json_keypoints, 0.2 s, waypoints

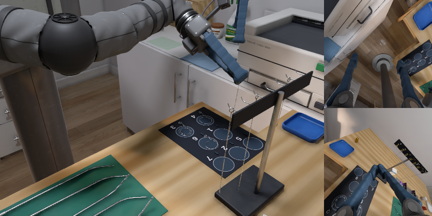R 570 200 182, 87 -15 -46, 24 -68 69, 0. L 444 466 189, 0 0 -100, 44 -90 0, 124. Camera 786 -373 477, -51 67 -54, 80 60 -1
{"right": {"points": [464.9, 218.0, 237.8, 567.2, 206.5, 175.2, 572.2, 192.7, 189.2]}, "left": {"points": [444.2, 465.3, 309.4, 475.8, 400.9, 189.2, 413.0, 530.5, 189.5]}}

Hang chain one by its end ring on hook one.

{"right": {"points": [478.3, 212.8, 253.1, 586.8, 200.2, 202.4, 591.4, 189.0, 219.3]}, "left": {"points": [444.3, 465.3, 309.4, 475.8, 400.8, 189.2, 413.1, 530.4, 189.5]}}
